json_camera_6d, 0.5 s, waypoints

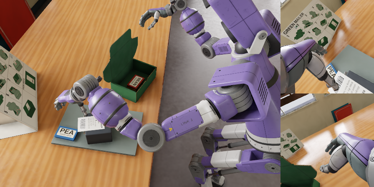R 29 -380 1408, -57 82 1, -72 -51 47, 46, tips 15 16 125, 21 78 125, 4 77 126, -12 78 122. L -284 66 1076, -2 68 73, 91 31 -27, 96, tips 15 13 123, 21 -103 125, 4 -106 125, -12 -107 121. Base. Camera 1737, 2 -68 -73
{"right": {"position": [0.029, -0.380, 1.408], "rotation": [-0.393, -0.265, -0.881, -0.720, -0.508, 0.473], "gripper": 0.046, "thumb": [0.015, 0.016, 0.125], "index": [0.021, 0.078, 0.125], "middle": [0.004, 0.077, 0.126], "ring": [-0.012, 0.078, 0.122]}, "left": {"position": [-0.284, 0.066, 1.076], "rotation": [0.414, -0.657, 0.630, 0.910, 0.315, -0.269], "gripper": 0.096, "thumb": [0.015, 0.013, 0.123], "index": [0.021, -0.103, 0.125], "middle": [0.004, -0.106, 0.125], "ring": [-0.012, -0.107, 0.121]}, "base": [0.000, 0.000, 0.000]}

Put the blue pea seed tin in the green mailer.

{"right": {"position": [0.029, -0.380, 1.409], "rotation": [-0.392, -0.265, -0.881, -0.720, -0.507, 0.473], "gripper": 0.046, "thumb": [0.015, 0.016, 0.125], "index": [0.021, 0.078, 0.125], "middle": [0.004, 0.077, 0.126], "ring": [-0.012, 0.078, 0.122]}, "left": {"position": [-0.346, 0.108, 1.083], "rotation": [0.228, -0.710, 0.666, 0.973, 0.181, -0.141], "gripper": 0.096, "thumb": [0.015, 0.013, 0.123], "index": [0.021, -0.107, 0.123], "middle": [0.004, -0.106, 0.125], "ring": [-0.012, -0.107, 0.121]}, "base": [0.000, 0.000, 0.000]}
